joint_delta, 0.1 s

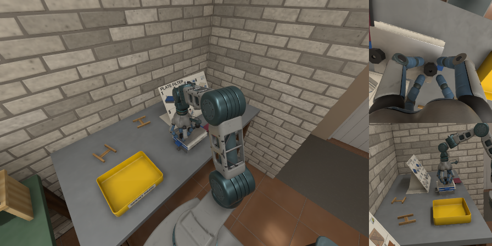R joints 89 -72 18 100 0 62 -79, 430 -280 108, 0 0 -100, 47 88 0, 49, tips 0 -34 157, 34 0 157, 0 34 157, -33 0 157. Torso joints 575. Base. Camera 2 105 704, 55 -51 -66, -69 -73 0

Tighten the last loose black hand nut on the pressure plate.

R503494500501505496199501t500500500i500500500m500500500r500500500 B500500500
